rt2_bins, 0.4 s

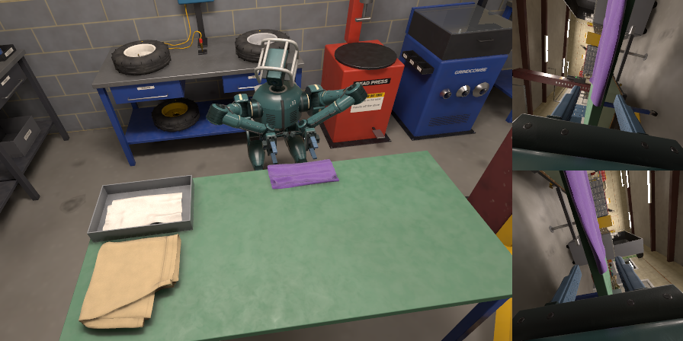R 462 -112 822, 100 -3 -2, 2 -1 100, 58. L 468 84 822, 100 -4 -1, -1 1 -100, 59. Base. Camera 1589 -351 1823, -72 9 -69, 17 98 -5

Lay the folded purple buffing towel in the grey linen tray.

0 135 127 130 129 126 128 119 135 128 127 128 128 128 119 128 128 128
